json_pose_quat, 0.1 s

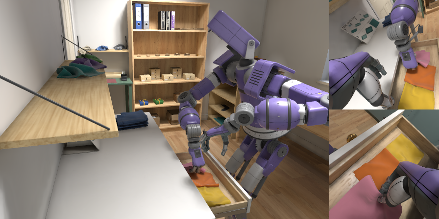R 352 72 741, 5 -40 -91, -13 91 -40, 0, tips 15 36 125, 21 50 126, 6 52 126, -13 47 122. L 355 269 962, 0 0 -100, -64 76 0, 55, tips 15 -12 125, 21 -82 125, 4 -82 125, -13 -82 122. Base. Camera 806 1067 1460, -25 -91 -33, -96 26 2
{"right": {"position": [0.352, 0.072, 0.741], "rotation": [0.011, -0.067, 0.976, -0.207], "gripper": 0.000, "thumb": [0.015, 0.036, 0.125], "index": [0.021, 0.050, 0.126], "middle": [0.006, 0.052, 0.126], "ring": [-0.013, 0.047, 0.122]}, "left": {"position": [0.355, 0.269, 0.962], "rotation": [0.000, 0.343, -0.939, 0.001], "gripper": 0.055, "thumb": [0.015, -0.012, 0.125], "index": [0.021, -0.082, 0.125], "middle": [0.004, -0.082, 0.125], "ring": [-0.013, -0.082, 0.122]}, "base": [0.000, 0.000, 0.000]}

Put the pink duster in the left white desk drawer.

{"right": {"position": [0.352, 0.082, 0.734], "rotation": [0.014, -0.072, 0.974, -0.213], "thumb": [0.020, 0.074, 0.106], "index": [0.019, 0.027, 0.114], "middle": [0.005, 0.039, 0.120], "ring": [-0.013, 0.048, 0.122]}, "left": {"position": [0.355, 0.270, 0.962], "index": [0.022, -0.082, 0.125]}}
